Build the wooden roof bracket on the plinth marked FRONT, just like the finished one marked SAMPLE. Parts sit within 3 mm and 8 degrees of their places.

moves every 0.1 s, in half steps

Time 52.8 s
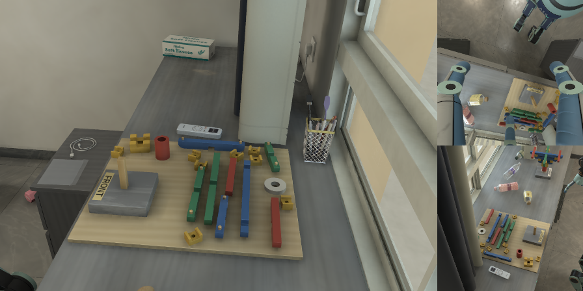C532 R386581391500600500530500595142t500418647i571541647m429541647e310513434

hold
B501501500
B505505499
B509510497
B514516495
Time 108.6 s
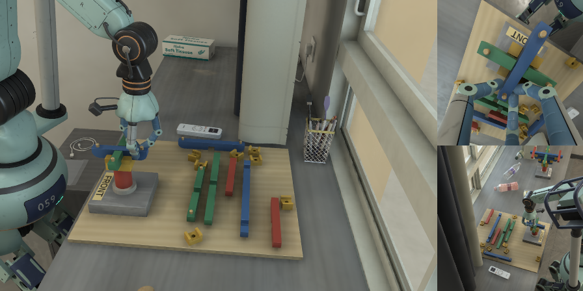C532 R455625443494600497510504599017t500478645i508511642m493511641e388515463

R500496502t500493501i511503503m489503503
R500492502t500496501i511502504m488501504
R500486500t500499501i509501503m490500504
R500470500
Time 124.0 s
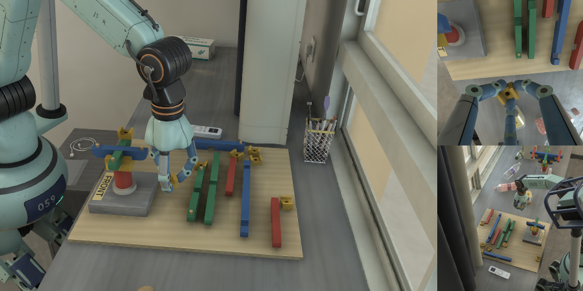C532 R476621414502600500576499435023t500484647i512508646m476514647e407524451

R428460537502528500500
R422468540500530500500
R420476540500530500500
R422486540502528500500
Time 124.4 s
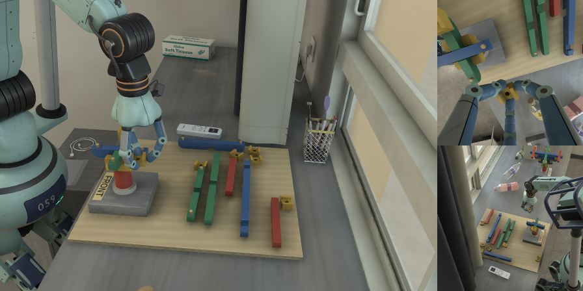C532 R459615422503600499560498420023t500484647i512508646m476514647e391516460

R426492536502528502500
R437498532502524502500
R448504527502520500500
R463508519500514500500
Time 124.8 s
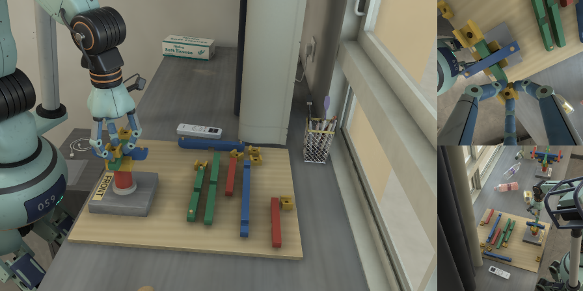C532 R447615429503600500545498411023t500484647i512508646m476514647e378513467

R476510513500508500500
R487508506502504502500i499498499m506496498
R496506501
hold
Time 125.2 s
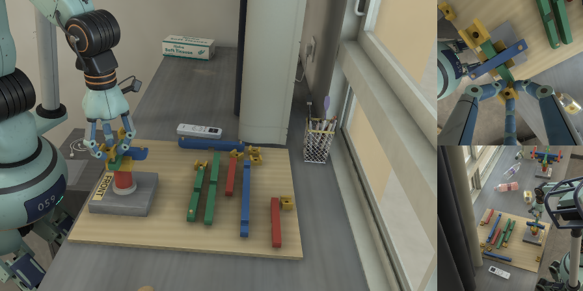C532 R444617430502600500543499410023t500484647i512508646m476514647e376513468

R500502500500500500500
hold
hold
R506504503499498504500
R509508505499494506500
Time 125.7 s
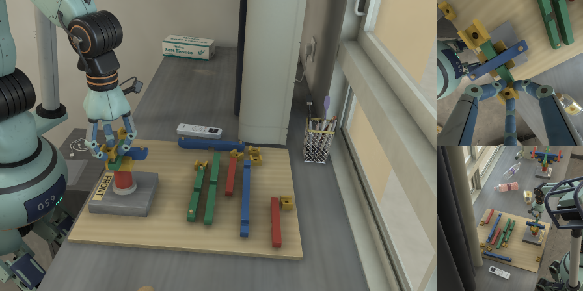C532 R445617430500600500544500410023t500484647i513508646m476514647e377513468

R510510503499494506500
R506512503499496504500
R504512503500498502500
R502512500
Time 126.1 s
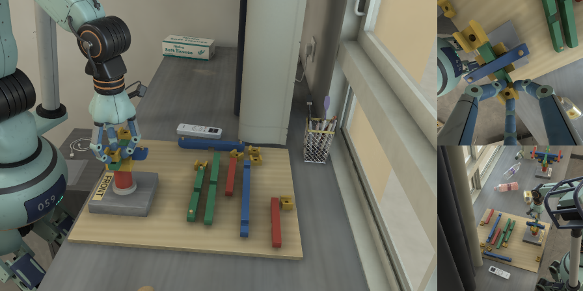C532 R446620431498600499546500411023t500484647i513508646m476514647e380513466

R500508498
R500506500
hold
R500502500
hold
